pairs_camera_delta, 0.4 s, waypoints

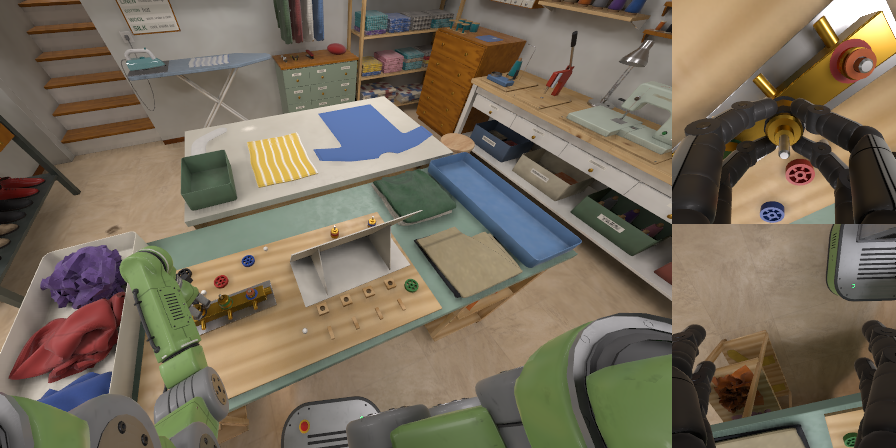R 486 396 538, 0 65 76, -99 8 -7, 126, tips 18 -74 147, 18 74 147, -18 74 147, -18 -74 147. L -426 260 745, 0 65 76, -95 -24 20, 10, tips 19 12 146, 18 -14 146, -18 -14 146, -18 15 146. Base. Camera 825, 0 -65 -76

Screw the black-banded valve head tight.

R: position x=+1 y=+0 z=+0 index index_x=+0 index_y=+0 index_z=+0 middle middle_x=+0 middle_y=+0 middle_z=+0 ring ring_x=+0 ring_y=+0 ring_z=+0 | L: position x=+0 y=-1 z=+0 rotation rx=-0.2 ry=+35.5 rz=+41.5 grip=-10 thumb thumb_x=-1 thumb_y=-10 thumb_z=-4 index index_x=+0 index_y=+16 index_z=-7 middle middle_x=+0 middle_y=+13 middle_z=-5 ring ring_x=+0 ring_y=-15 ring_z=-6 | base forward=+0 left=+0 turn_left=+0.0
